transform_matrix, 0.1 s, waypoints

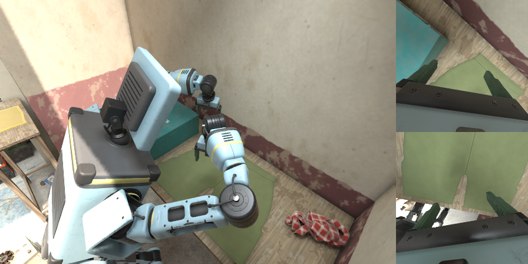R 448 -105 227, -1 0 -100, 67 -74 -1, 110. L 616 203 221, 12 13 -98, 66 -75 -1, 110. Base. Camera 109 -596 924, 36 65 -66, 88 -47 2
right matrix: 0.739 0.673 -0.006 0.448 0.673 -0.739 0.001 -0.105 -0.004 -0.005 -1.000 0.227; gripper: 0.110
left matrix: 0.741 0.661 0.122 0.616 0.649 -0.750 0.126 0.203 0.174 -0.014 -0.985 0.221; gripper: 0.110
base: 0.000 0.000 0.000

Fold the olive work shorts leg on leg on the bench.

right matrix: 0.739 0.673 0.003 0.448 0.673 -0.739 0.000 -0.105 0.002 0.001 -1.000 0.228
left matrix: 0.751 0.649 0.123 0.615 0.637 -0.761 0.122 0.203 0.172 -0.013 -0.985 0.222
base: 0.032 -0.040 -0.175
